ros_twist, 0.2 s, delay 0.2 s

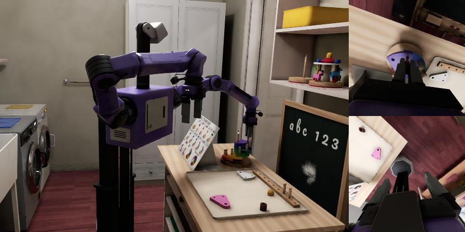R 385 -175 1258, 0 0 -100, 0 -100 0, 94. L 377 743 981, -2 -1 -100, 73 -68 0, 14. Base. Camera 865 -1234 1505, -45 87 -21, 88 47 3

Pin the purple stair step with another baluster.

right_twist: {linear: {x: 0.000, y: 0.000, z: 0.000}, angular: {x: 0.00, y: 0.00, z: 0.00}}
right_gripper: {position: 0.094}
left_twist: {linear: {x: 0.001, y: -0.005, z: 0.001}, angular: {x: 0.00, y: 0.00, z: 0.00}}
left_gripper: {position: 0.000}
cmd_vel: {linear: {x: 0.000, y: 0.000}, angular: {z: 0.00}}
